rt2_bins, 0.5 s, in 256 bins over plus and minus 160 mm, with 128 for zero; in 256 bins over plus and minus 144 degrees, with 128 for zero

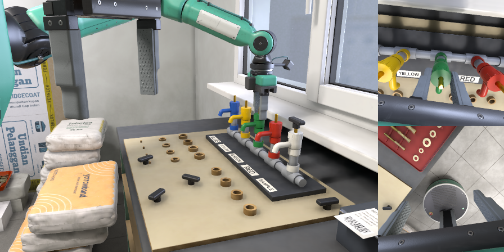R 558 -38 344, 0 0 -100, 0 -100 0, 110. L 560 644 160, 0 0 -100, 58 -81 0, 32. Base. Camera 760 -305 403, -40 87 -28, 91 41 -2

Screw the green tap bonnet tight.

0 128 128 128 128 128 128 0 128 128 128 128 128 76 194 128 128 128
